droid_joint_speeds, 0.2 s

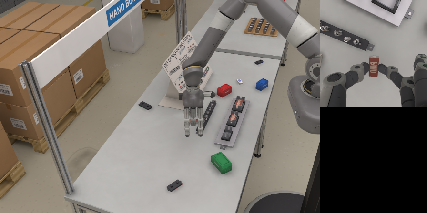R joints 40 51 31 108 -56 39 -82, 557 -135 961, 1 0 -100, -4 100 0, 17, tips 0 -21 175, 30 102 174, 0 19 177, -30 98 175. Torso joints 944. Base. Camera 528 1156 2028, 11 -79 -60, -99 -8 -7

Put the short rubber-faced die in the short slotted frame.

[0.29, -0.29, 0.10, 0.84, -0.51, -0.40, -1.14, 0.99, 0.000, 0.000, 0.000, 0.000, 0.000, 0.000, 0.000, 0.000, 0.000, 0.000, 0.000, 0.000, 0.000, 0.000, 0.000, 0.00]
